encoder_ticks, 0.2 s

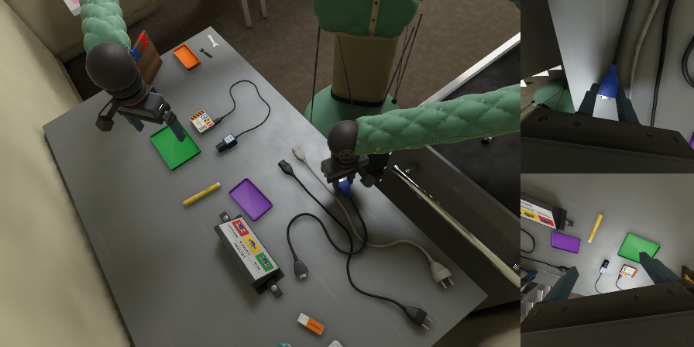R joints 103 54 -92 97 -81 98 -136, 805 -343 270, 0 0 -100, 0 -100 0, 110. L joints 100 36 -113 113 88 -72 116, 697 87 17, 3 2 -100, 64 -77 0, 33. Torso joints 583. Camera 1122 140 885, -39 -29 -87, -35 93 -16
3224,2659,1004,3150,1123,3160,497,110,3181,2455,762,3331,3049,1232,3367,33,583

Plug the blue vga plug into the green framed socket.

3213,2630,1014,3144,1145,3155,505,70,3191,2473,776,3349,3041,1245,3345,23,583
